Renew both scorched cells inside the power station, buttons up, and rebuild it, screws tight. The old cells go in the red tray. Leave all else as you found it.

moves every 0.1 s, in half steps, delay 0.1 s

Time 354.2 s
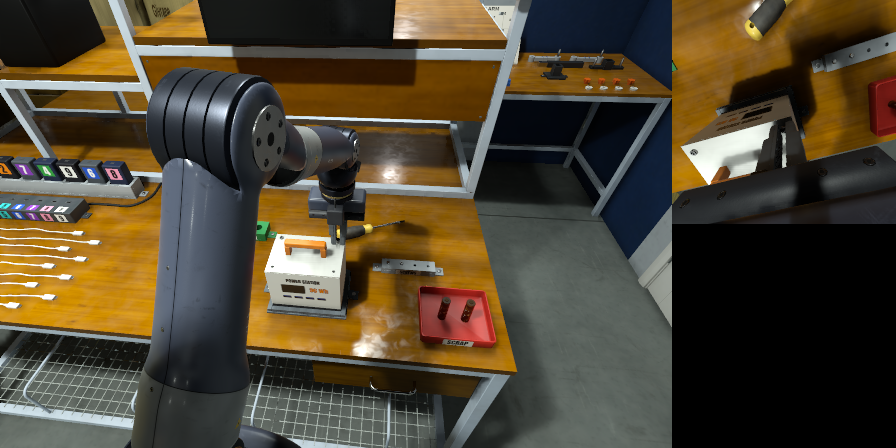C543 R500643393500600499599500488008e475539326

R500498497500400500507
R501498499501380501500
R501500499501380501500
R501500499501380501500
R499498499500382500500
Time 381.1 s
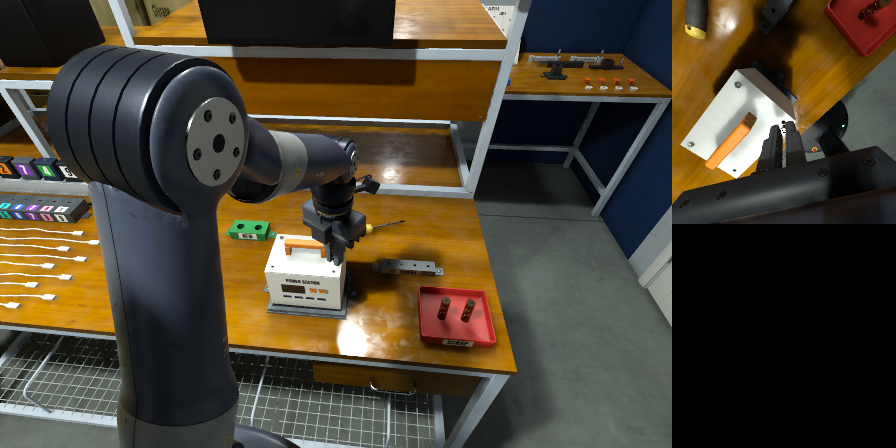C543 R497637373500600499581499441007e471529309

R501500499
hold
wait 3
R501500501
hold
R501500499
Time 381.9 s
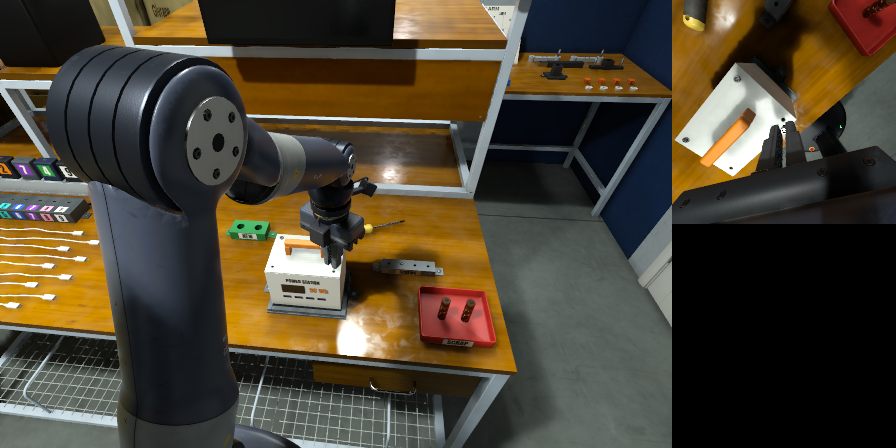C543 R497637373499600499581500442007e471530309

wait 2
R500510500
R501520501
R501520501
R500514500
R499510499
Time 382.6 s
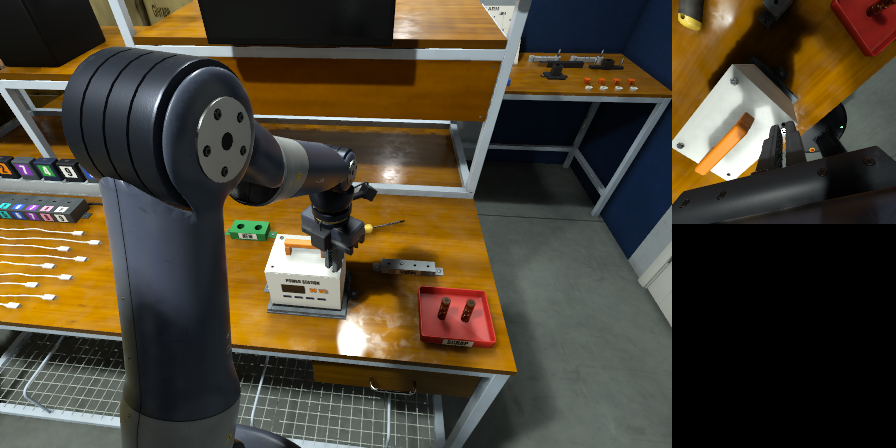C543 R497641373499600499581500442007e472531312

R501510499
R501506499
hold
hold
R500502497500550500500
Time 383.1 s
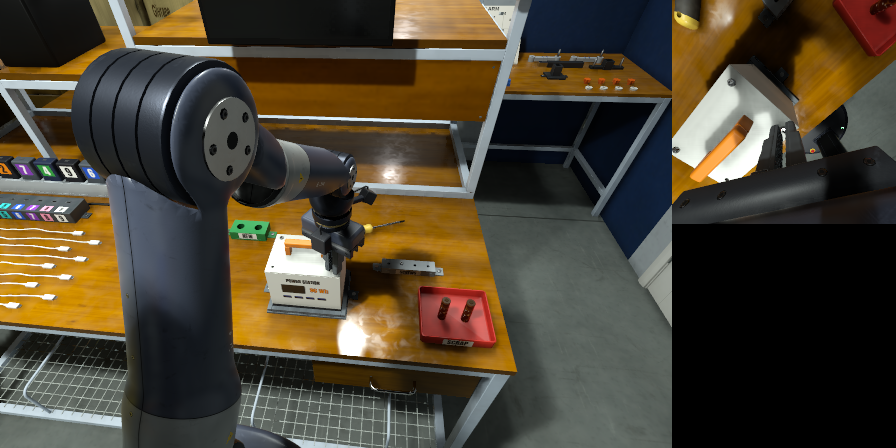C543 R497642373499600499581500442007e472531312

R500502497501600499500
R500502497499618499500
R500502497499620499500
R501502499499622499500
R501502499500620500500
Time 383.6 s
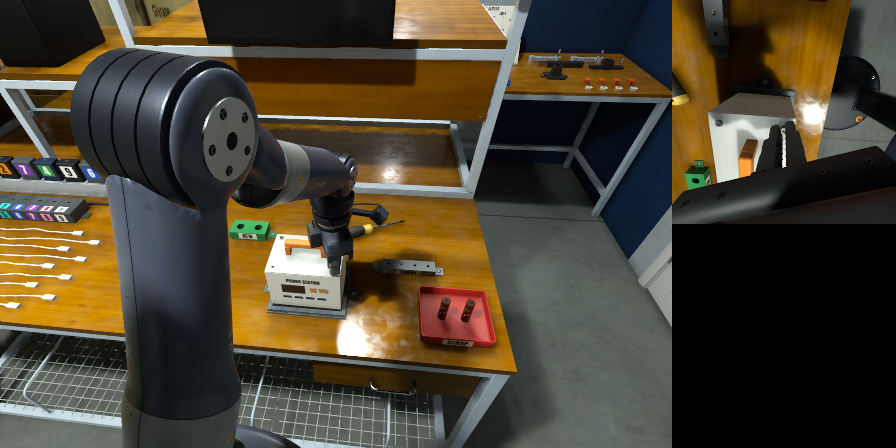C543 R497642373499600500514500401007e472531312

R500502497500622500500
R500502497499624499500
R500502497499622499500
R501502499500620500500
R501502499500620500500
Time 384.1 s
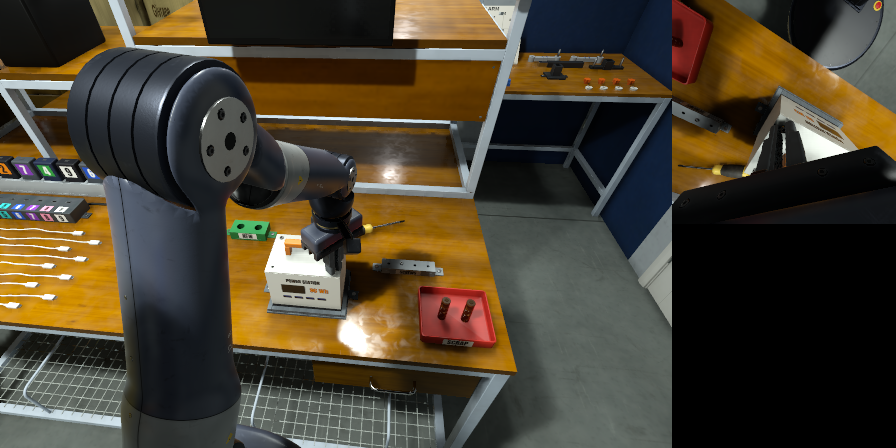C543 R497642373500600501412500453007e472531311

R501502499500624500500
R501502499499622499500
R501502499499620499500
R501500499500620500500
R501500499500620500500
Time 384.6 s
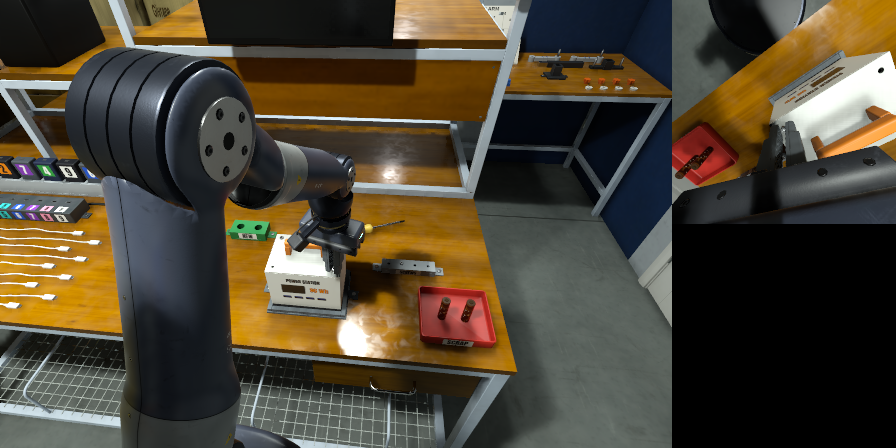C543 R497642373501600501413500550007e472531312

R501500499500620500500
R501500499499620499500
R501500499499620499500
R501500499500620497500
R501500499500622497500
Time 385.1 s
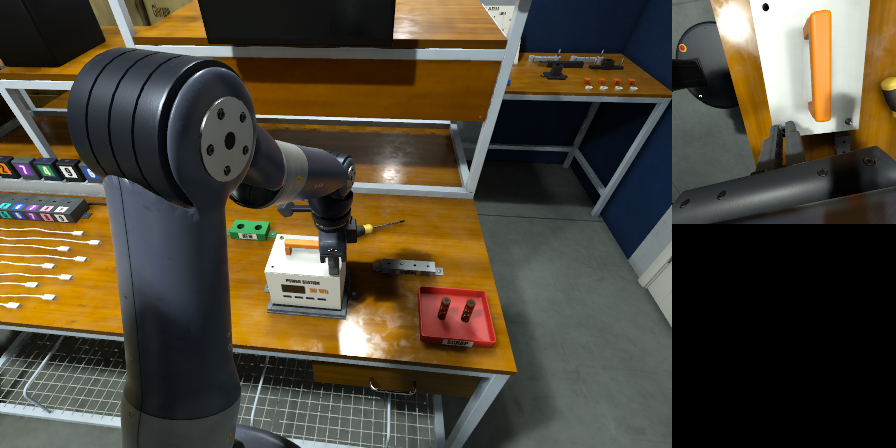C543 R497642373500600500507500600007e472531312

R500500497501620499500
R501500499501620499500
R501500499499618499500
R501500499499620499500
R500500497500612500500
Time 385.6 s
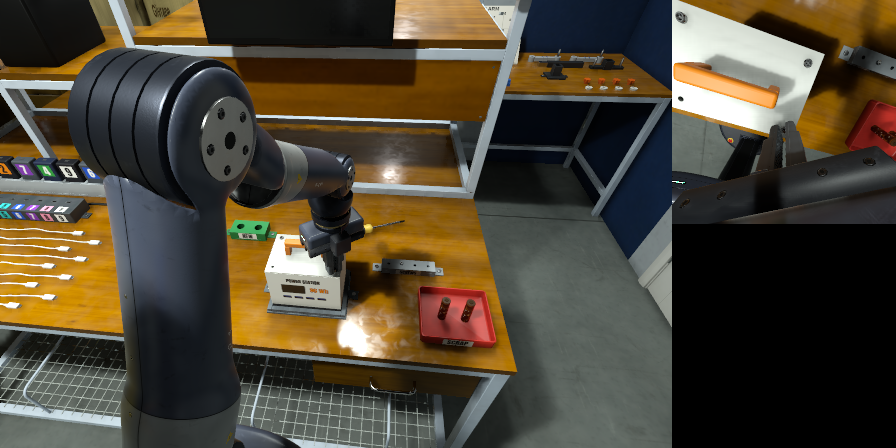C543 R497642373501600499593500536007e472531312

R500500497500572500500
hold
hold
hold
R501500499500450500510
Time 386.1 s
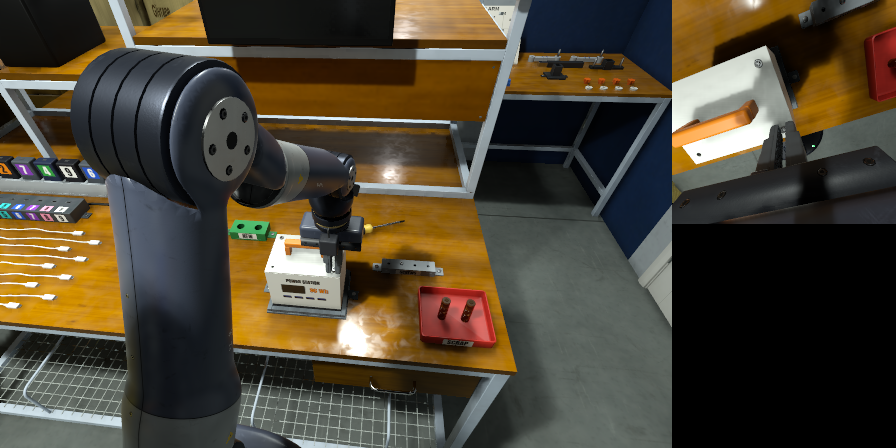C543 R497643373500600499599500484007e472531312

R501500499500400500508
R501500499500380500500
R500500500500380500500
R500500500501380501500
R500498500501380501500
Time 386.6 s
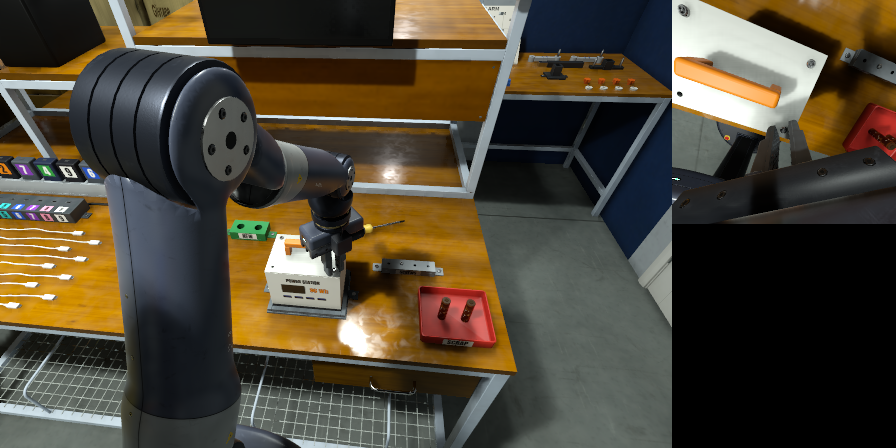C543 R497643373501600499573500568015e472531312

R501498499501378501500
R501498499500378500500
R500500500500380500500
R499500499499382501500
R499500499499380501500
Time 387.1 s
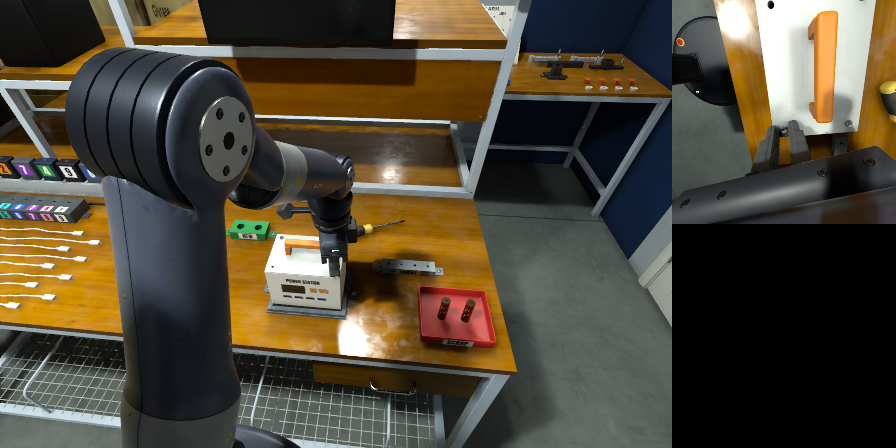C543 R497643373501600501471500596015e472531312

R501498499501378501500
R501498499501380501500
R500498497500380500500
R499500499500380500500
R500500500500378503500
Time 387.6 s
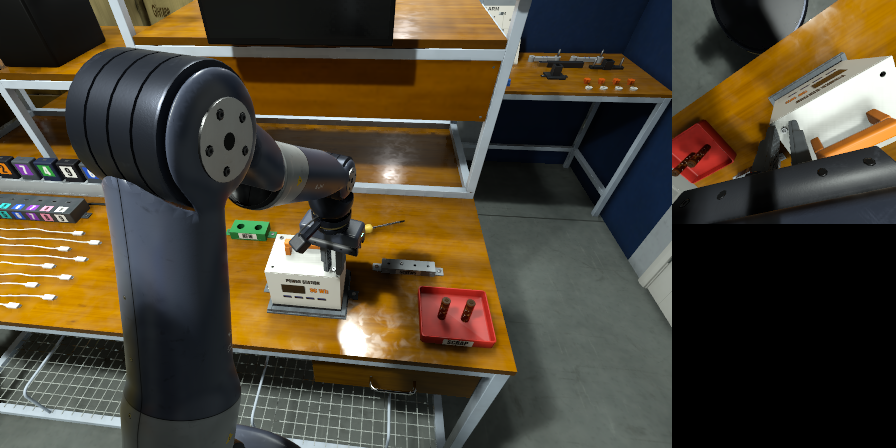C543 R497643373500600501401500514015e472531311

R500500500500382503500
R501498499500382500500
R500498497500380500500
R500500497501382501500
R501500499501380501500
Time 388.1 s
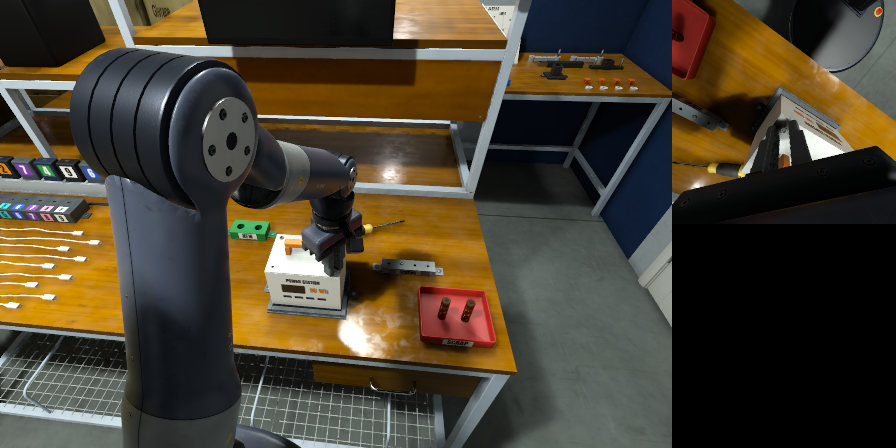C543 R497643373499600500444499417015e472531312

R501500499500380500500
R500500500500378500500
R499500499501380501500
R500498497501378501500
R500498497501386501500
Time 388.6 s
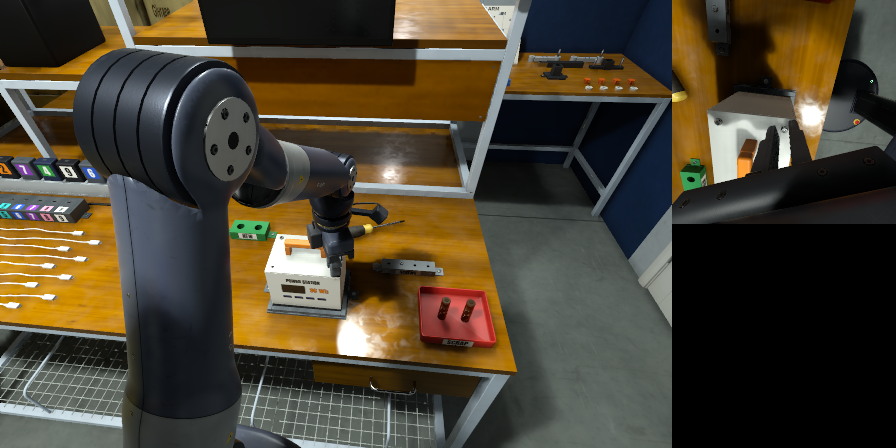C543 R497643373499600499540500408015e472531312

R501500499500428500500
R501500499500476500500
hold
hold
R499498499500500500485
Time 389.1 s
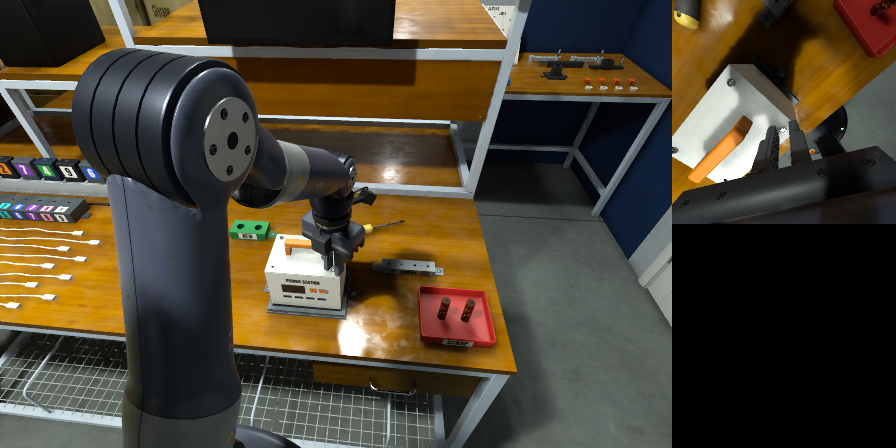C543 R497643373500600499582500442015e472531312

hold
hold
R501500499
R501500499500510500500
R501500499500550500500
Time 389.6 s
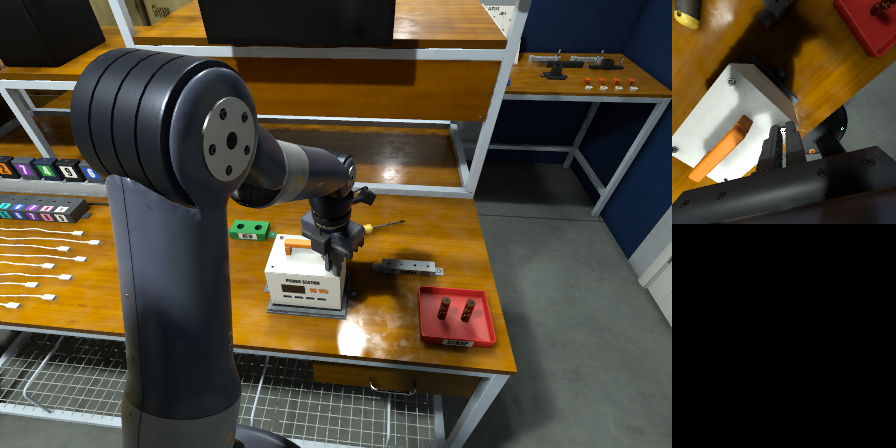C543 R497643373500600499580500440008e472531312

R500500500500594500500
R501500499499614499500
R501500499499618499500
R501500499499622499500
R501500499499620499500
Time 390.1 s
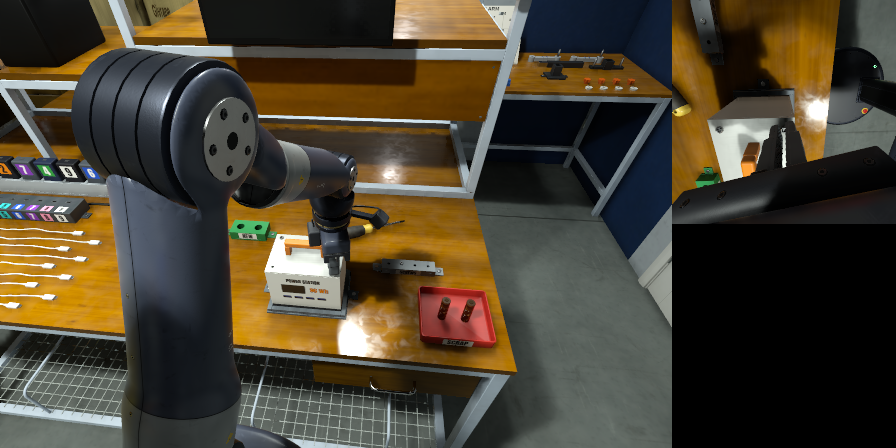C543 R497643373499600500492500400008e472531312

R501500499499620499500
R501500499500622497500
R501500499500618497500
R501500499500620500500
R501500499500620500500
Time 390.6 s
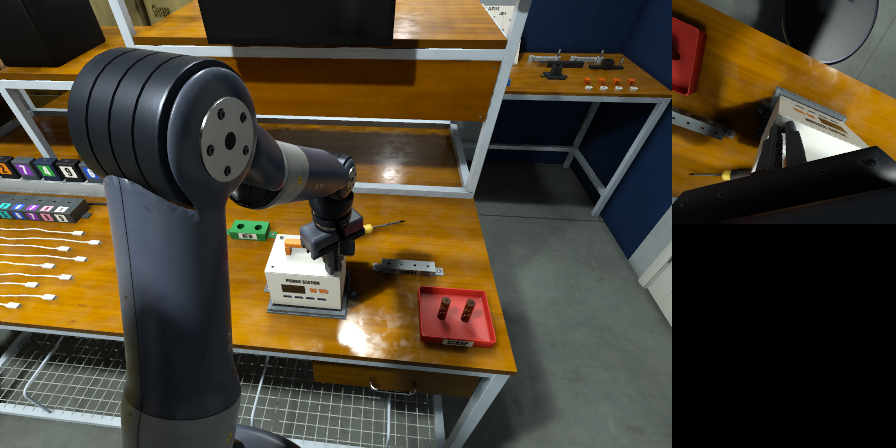C543 R497643373500600501412500453008e472531312

R501500499500620500500
R500500497499620499500
R500500497499622499500
R500500497500620500500
R500500497500618500500
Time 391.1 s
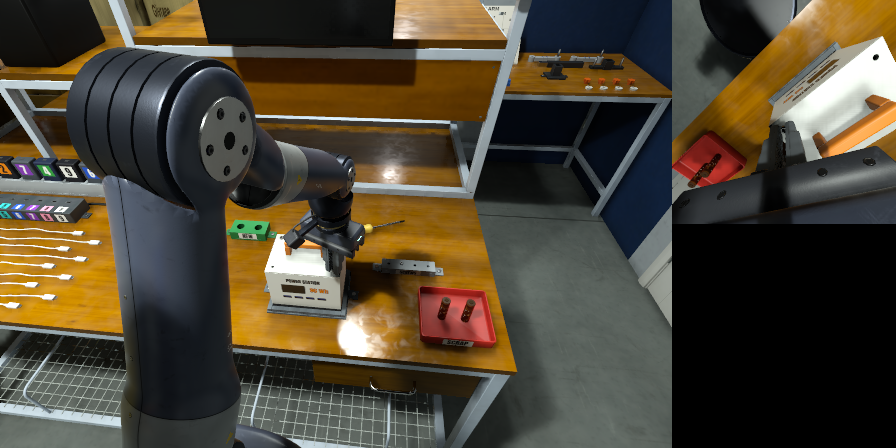C543 R498643373501600501427500568008e472531312

R500500497500620500500
R500500497500620500500
R500500497499620499500
R500500497499620499500
R499500499500618500500
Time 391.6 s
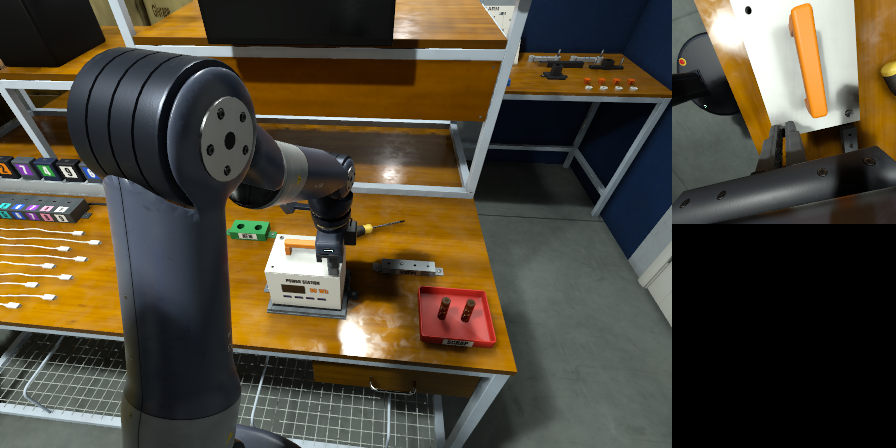C543 R498643373501600500529500596008e472531312

R499500499500620500500
R500500500499618499500
R500500500499620499500
R500500500501622499500
R500500500501610499500
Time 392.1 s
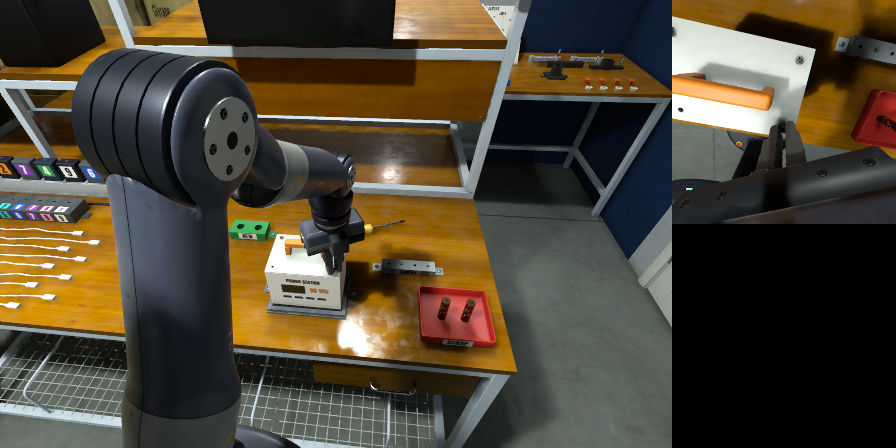C543 R497643373500600499599500514008e472531312

R500500500500570500500
hold
hold
hold
R501500499500450500510
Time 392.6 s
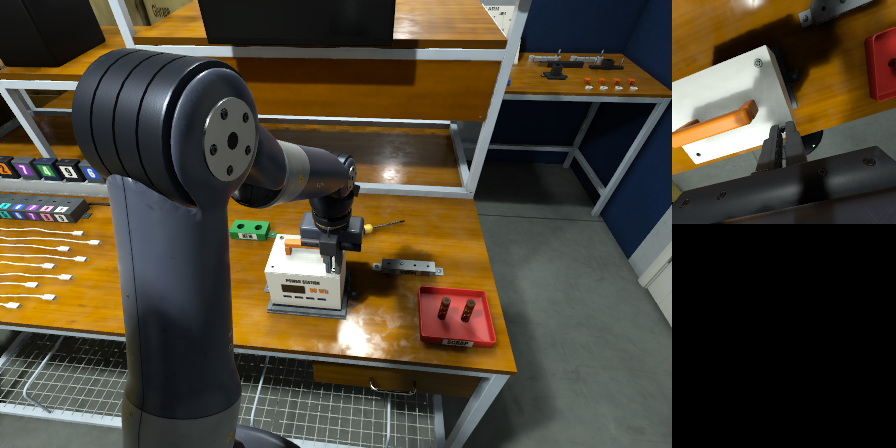C543 R497643373500600499599500484008e472531312

R501500499500400500508
R500500500501384501500
R500500500501380501500
R501500499501382501500
R500498497500378500500
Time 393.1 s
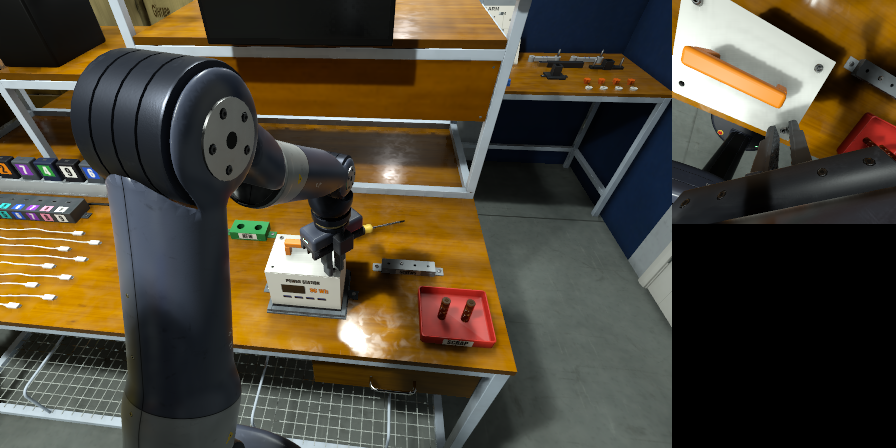C543 R497643373501600499573500569016e472531312

R501498499500382500500
R500500500501378501500
R500500500501382501500
R500498497500380500500
R500498497499378501500
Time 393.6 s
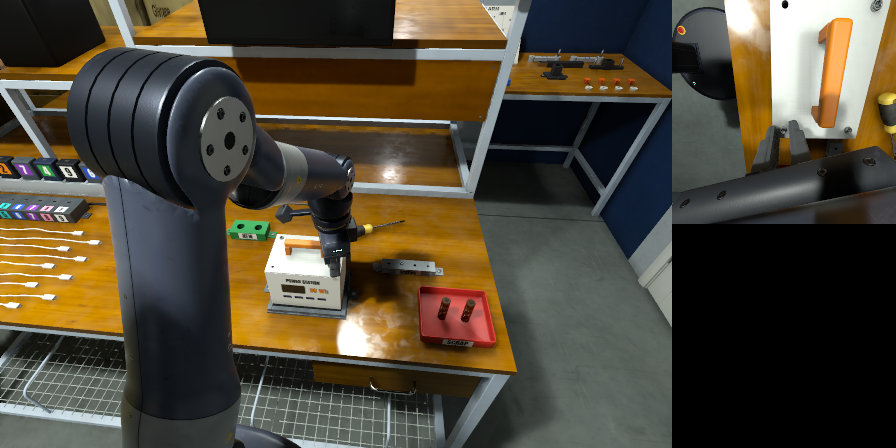C543 R497643373501600501471499596016e472531312

R500500500499378501500
R500500500501382501500
R500498500501382501500
R500498497500382500500
R500500497500378500500
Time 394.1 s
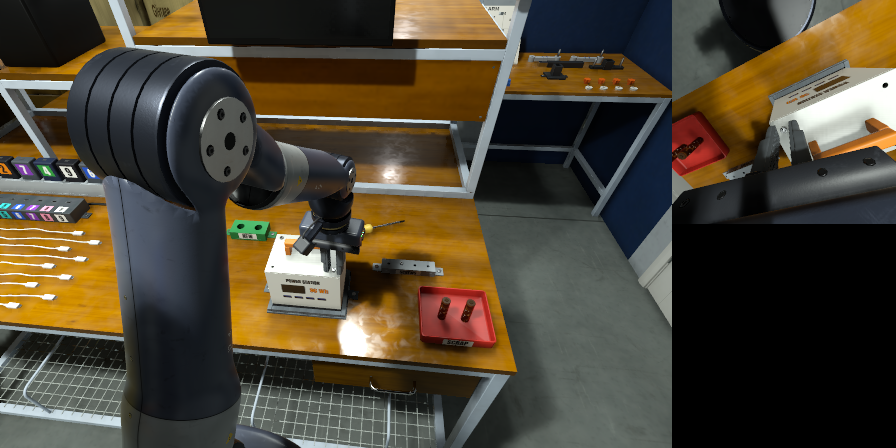C543 R497643373500600501401500515016e472531312

R500500497500378503500
R500500500500380503500
R500500500500380500500
R501498499500378500500
R501498499501382501500
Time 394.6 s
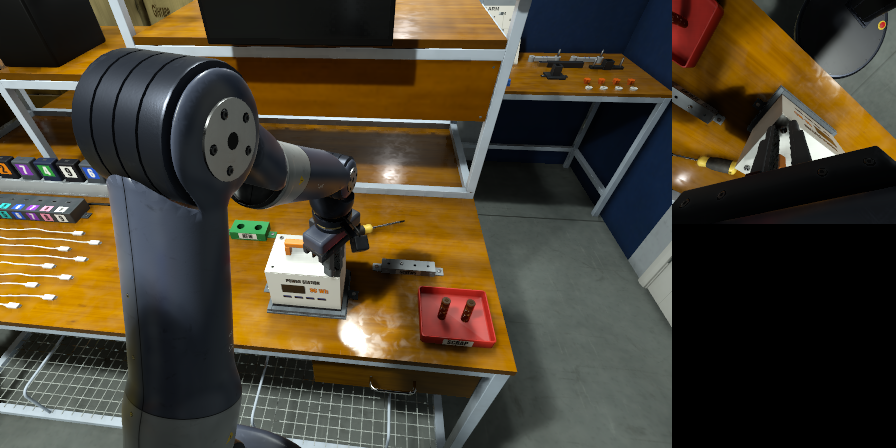C543 R497643373499600500453499411016e472531312

R501500499501380501500
R500500497500380500500
R500500497500380500500
R499498499501380501500
R500500500501388501500
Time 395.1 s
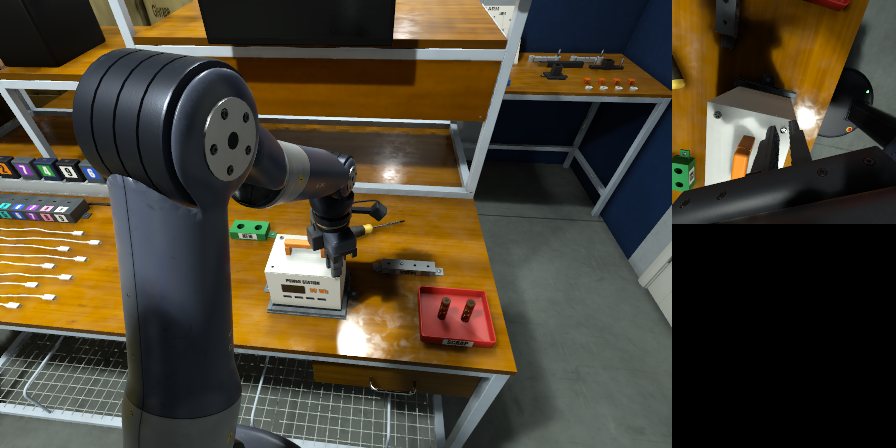C543 R497643373500600499560500420016e472531312

R501500499500430500500
R501500499500474500500
hold
hold
R500498497500500500484
hold
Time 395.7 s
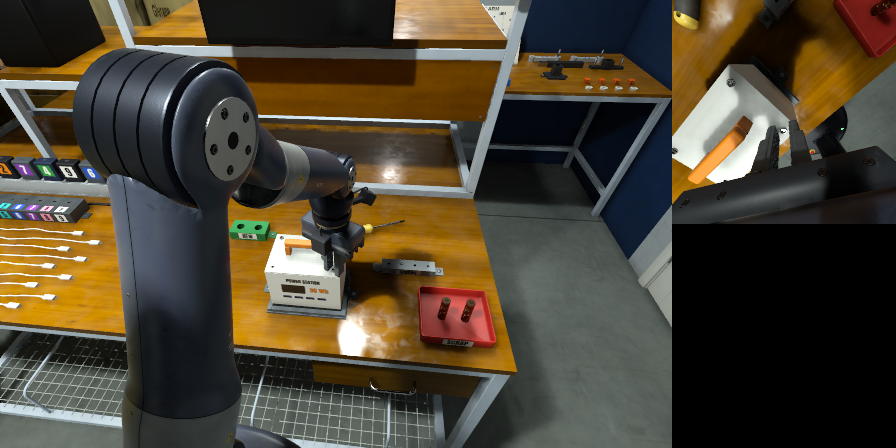C543 R497643373500600499582500442016e472531312

hold
hold
R500500500500510500500
R500500500500550500500
R500500500500594500500
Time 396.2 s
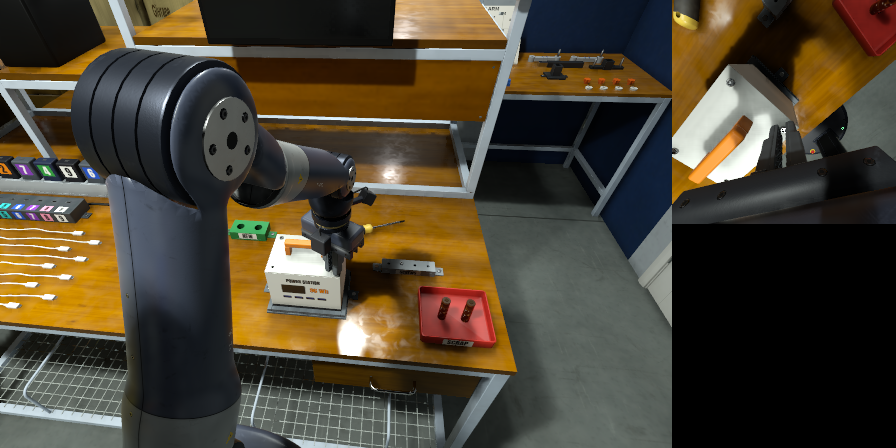C543 R497643373500600499577499436008e472531312

R500500500500616500500
R501500499499620499500
R501500499499618499500
R501500499499620499500
R501500499500620497500
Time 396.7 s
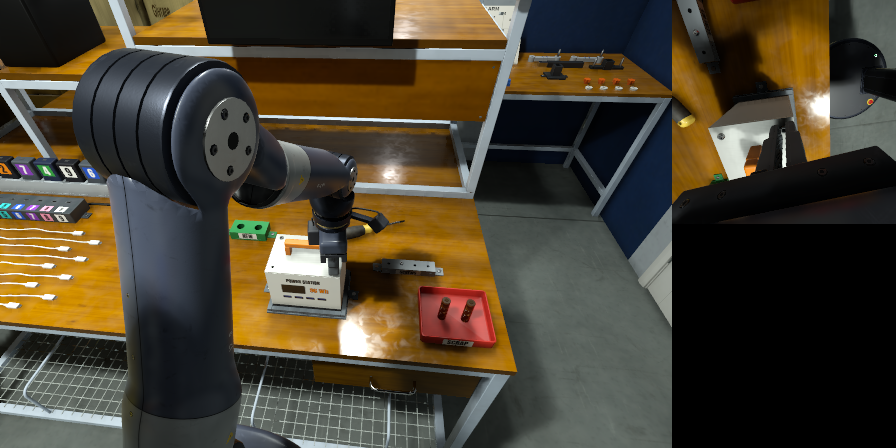C543 R497643373499600500481500402008e472531312

R501500499500620497500
R501500499500620500500
R501500499500620500500
R500500497500618500500
R500500497499618499500
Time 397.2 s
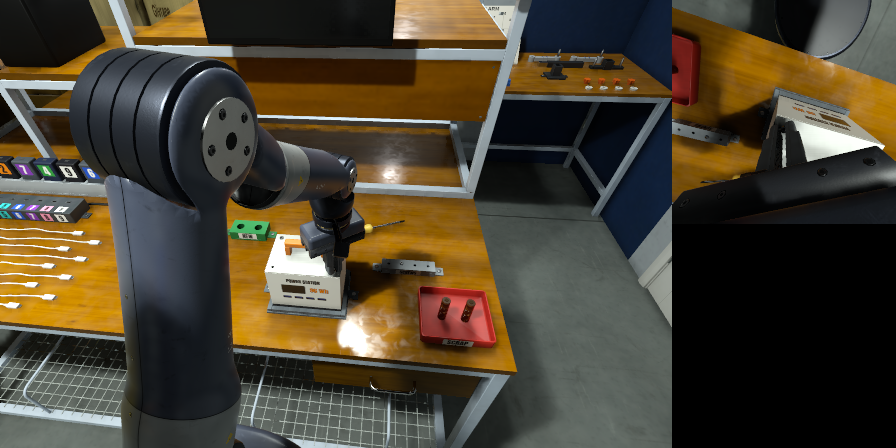C543 R497643373500600501403500475008e472531312

R500500497499618499500
R500500497500620500500
R500500497500620500500
R500500497500618500500
R500500497500622500500
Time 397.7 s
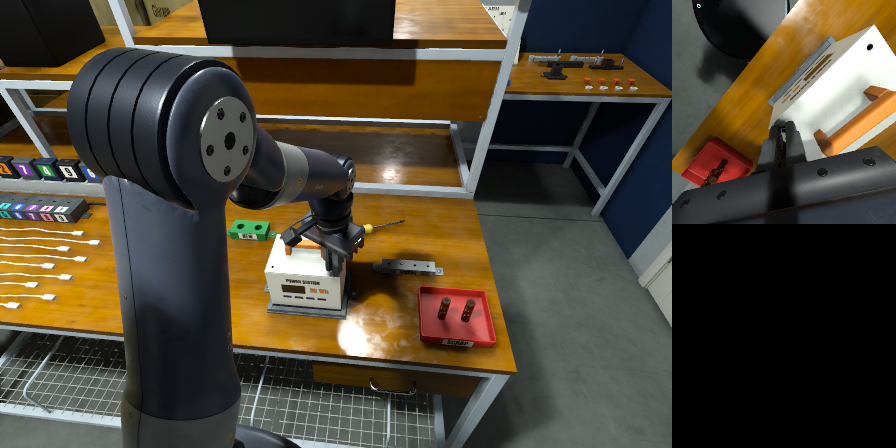C543 R498643373501600501426500567008e472531312

R500500497499620499500
R499500499499620499500
R499500499500618500500
R499500499500620500500
R499500499500620500500
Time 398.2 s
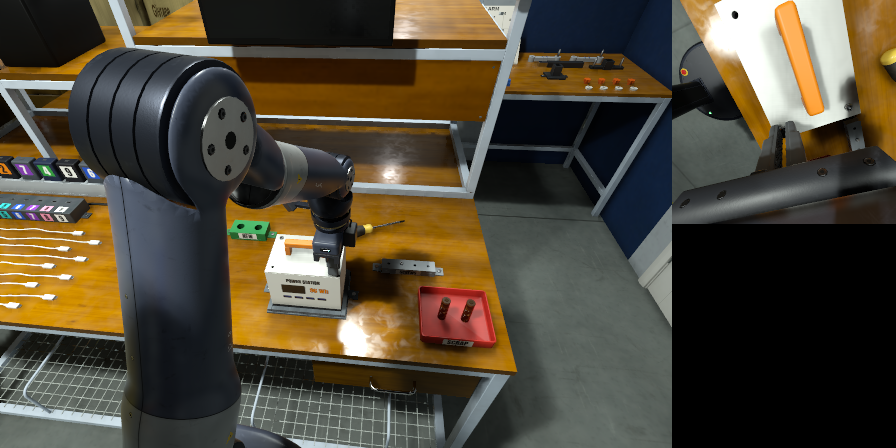C543 R498643373501600500540500592008e472531312

R499500499500620500500
R499500499499620499500
R500500500499620499500
R500500500501610499500
R500500500501568499500
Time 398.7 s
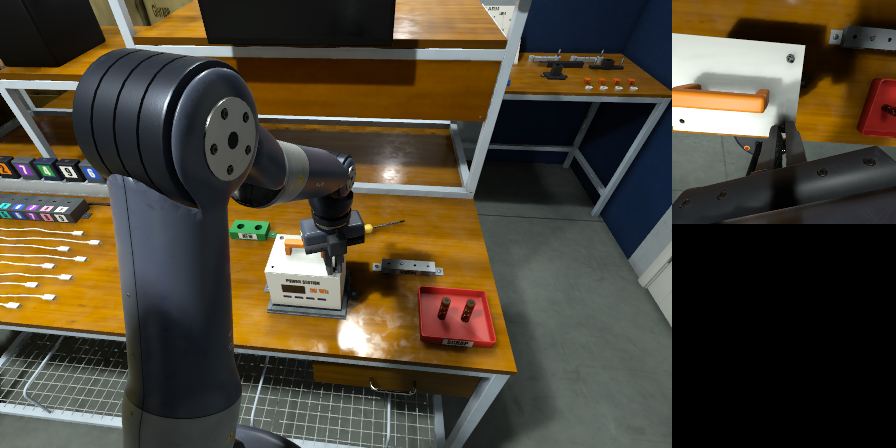C543 R497643373500600499600500504008e472531312

R500500500500526500500
hold
hold
R500500500500450500510
R500500500501400501507
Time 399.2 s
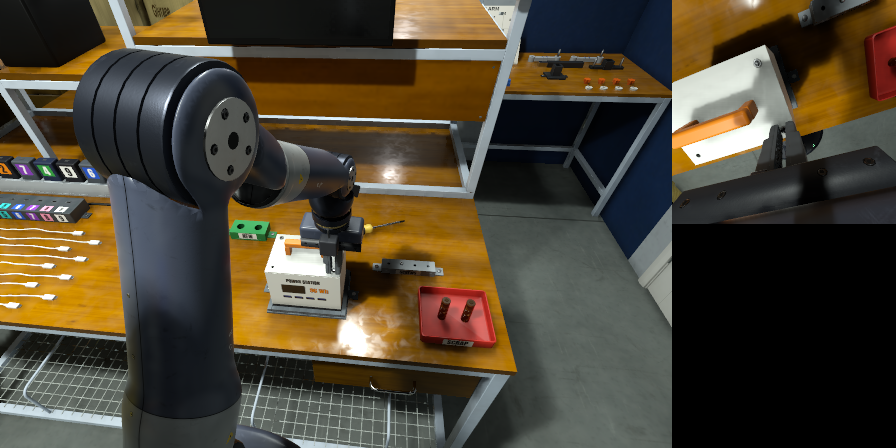C543 R497643373500600499599500488008e472531313

R501500499501380501500
R501500499501380501500
R501500499501380501500
R500500500501380501500
R500498500500382500500
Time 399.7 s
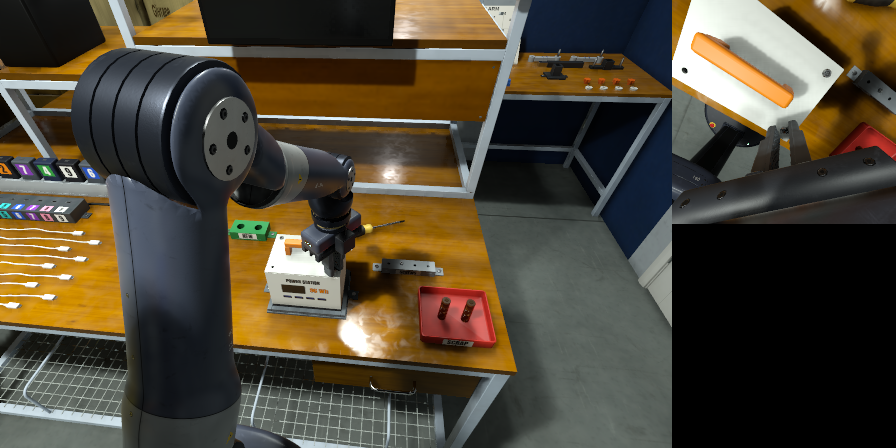C543 R498643373501600500555500583015e472531312

R499498499500382500500
R500498497501380501500
R501500499501382501500
R501500499500382500500
R500500500500380500500
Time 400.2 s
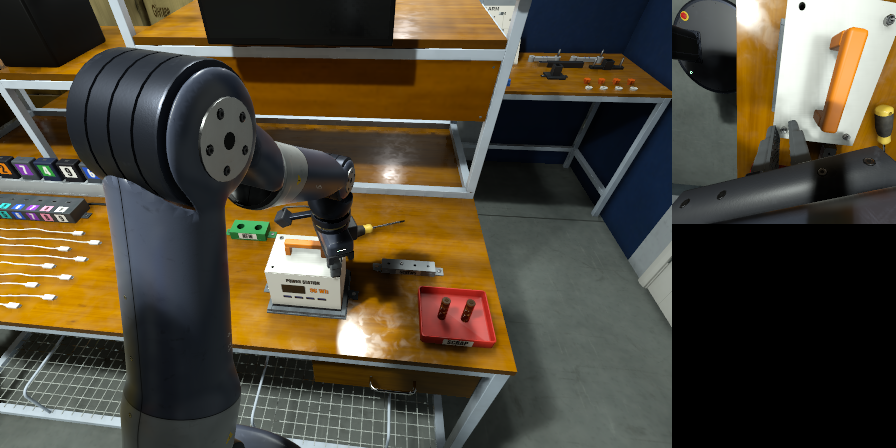C543 R498643373501600501450499586015e472531312

R499498499499380501500
R500498497499380501500
R501500499501380501500
R500500500501380501500
R499498499500380500500
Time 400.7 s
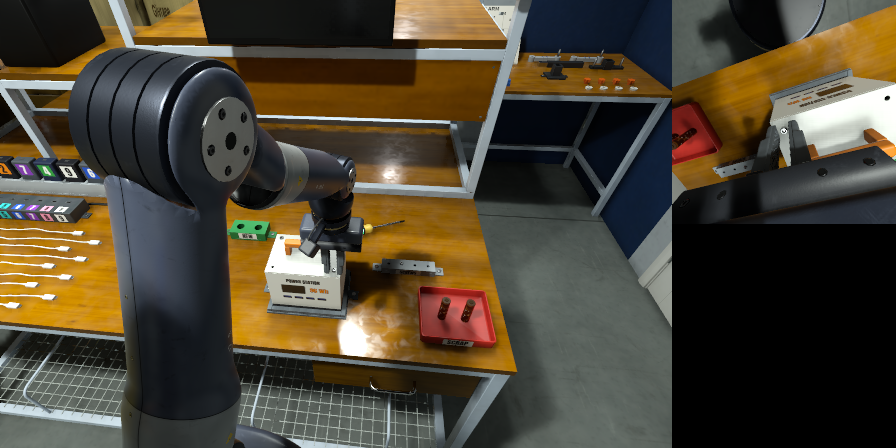C543 R497643373500600501400500492015e472531312

R500498497500382500500
R501500499501380501500
R501500499501380501500
R501500499500380500500
R501498499500378500500
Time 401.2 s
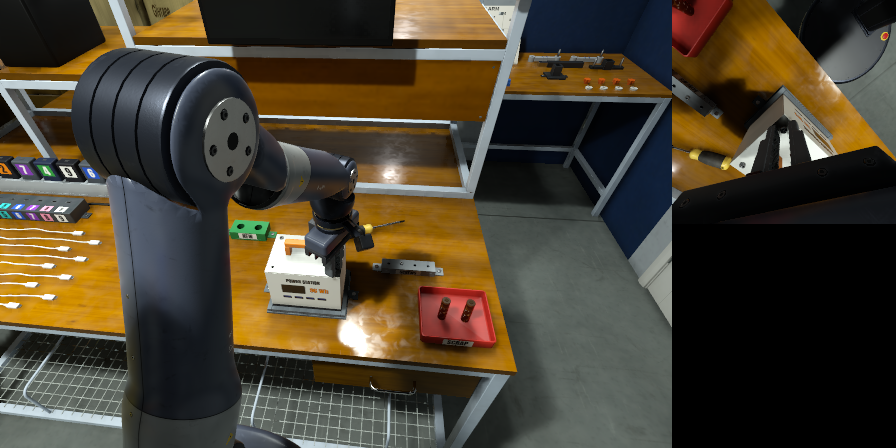C543 R497643373499600500463500407015e472531312

R500498500500378500500
R499500499500380500500
R500500497501380501500
R500500497500390503500
R501498499500430500500
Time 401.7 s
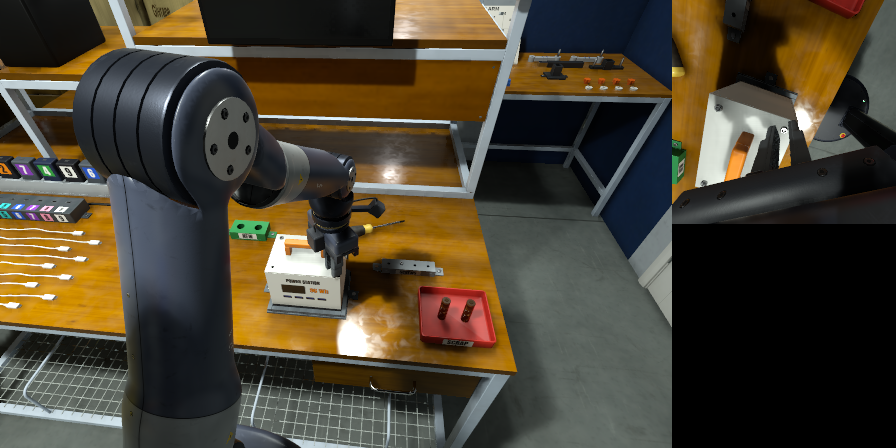C543 R497643373499600499568500426015e472531312

R500498500500474500500
hold
R500500497500500500500
R500500497500500500485
hold
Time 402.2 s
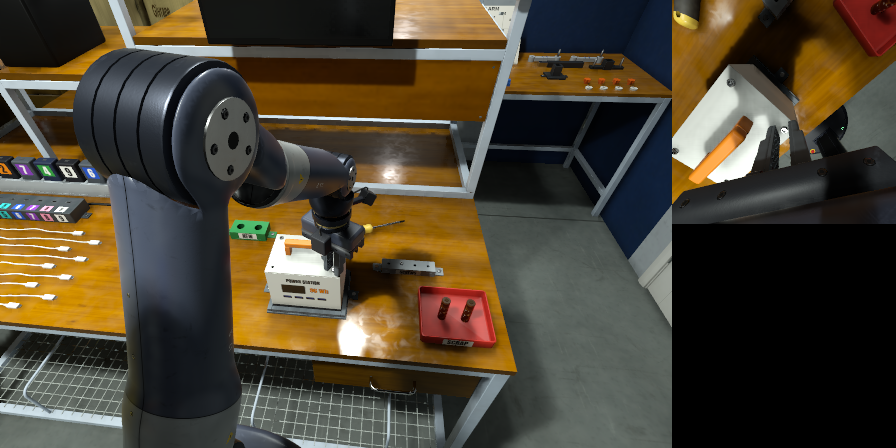C543 R497643373500600499582500442015e472531312

hold
hold
R500500500500508500500
R500500500500550500500
R500500500500594500500
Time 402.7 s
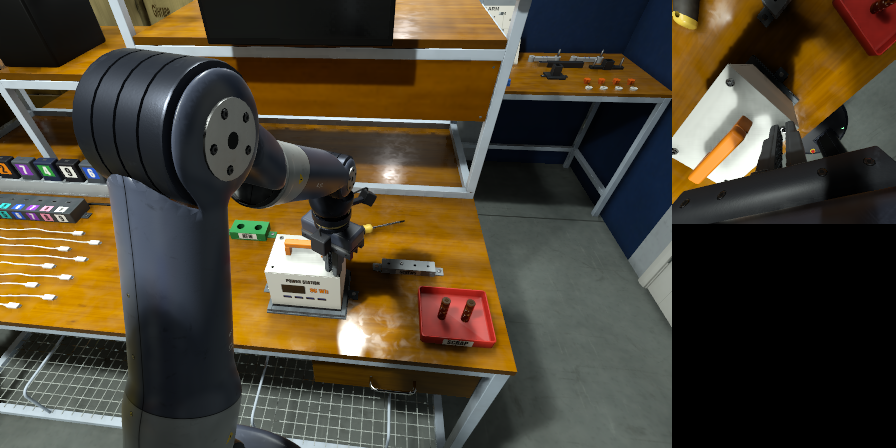C543 R497643373500600499578500437008e472531312

R500500500501616499500
R501500499500620497500
R501500499499622499500
R501500499500620500500
R501500499500620500500
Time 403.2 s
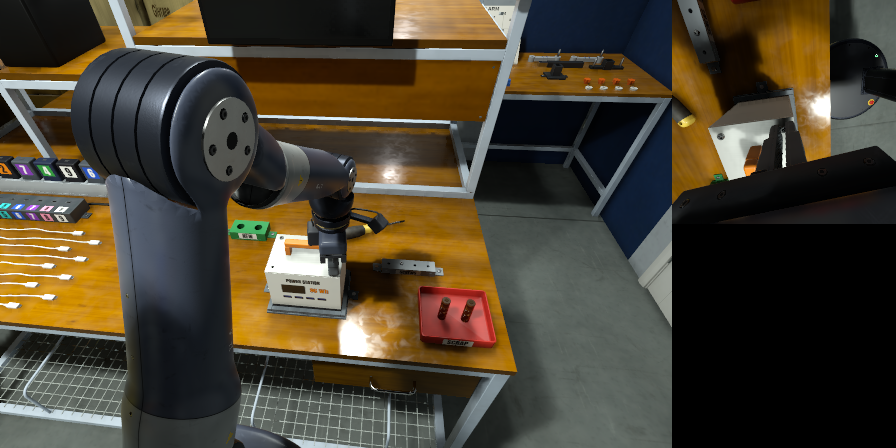C543 R497643373499600500492500400008e472531312

R501500499499620499500
R501500499499622499500
R501500499499620499500
R500500497500620500500
R500500497500620500500
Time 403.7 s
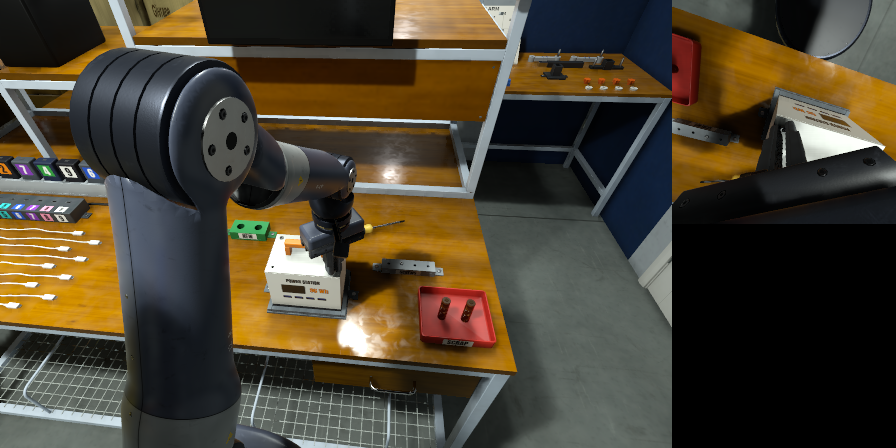C543 R497643373500600501403500475008e472531312

R500500497500620500500
R500500497500620500500
R500500497499620499500
R500500497499618499500
R500500497500622500500
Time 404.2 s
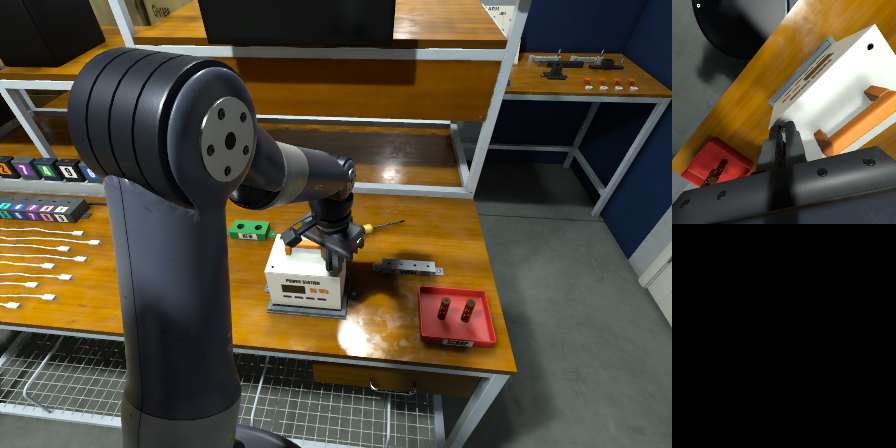C543 R498643373501600501426500567008e472531312

R500500497500620500500
R499500499500622500500
R499500499500620500500
R499500499500620500500
R499500499500620500500
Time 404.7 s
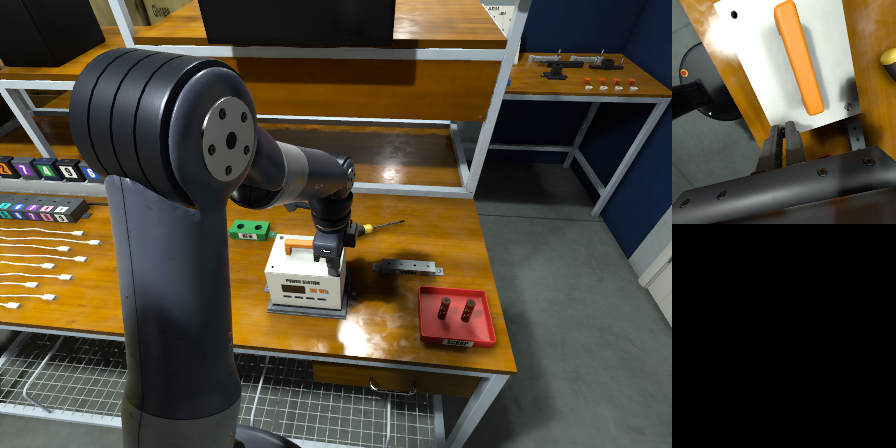C543 R498643373501600500540500591008e472531312

R499500499499618499500
R499500499499620499500
R500500500501620499500
R500500500501612499500
R500500500500570500500
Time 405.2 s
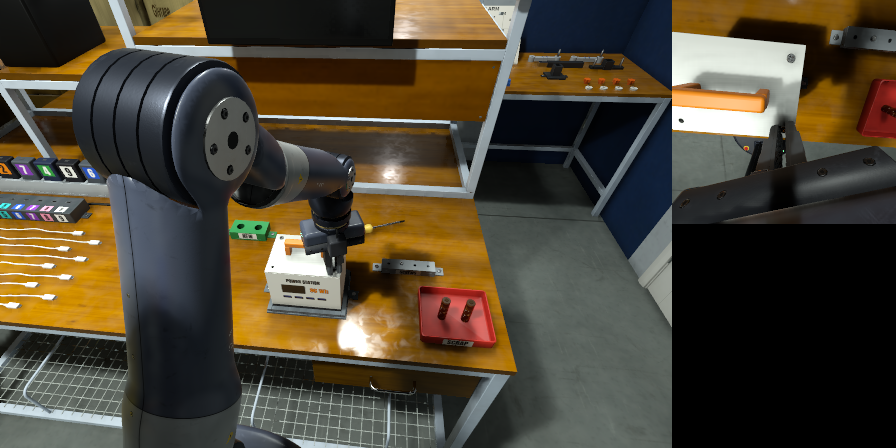C543 R497643373500600499599500515008e472531312

R500500500500524500500
hold
hold
R500500500500450500510
R500500500501400501508
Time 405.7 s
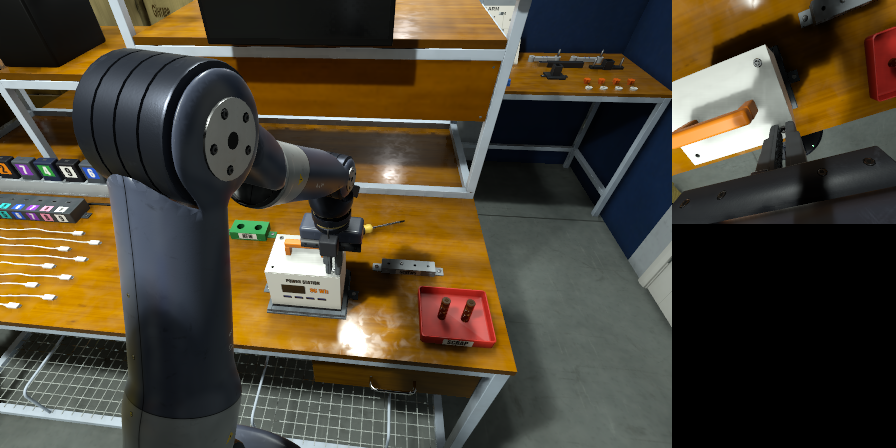C543 R497643373500600499599500484008e472531313

R500500500501382501500
R501500499501380501500
R501498499500378500500
R501498499500378500500
R500500500501380501500
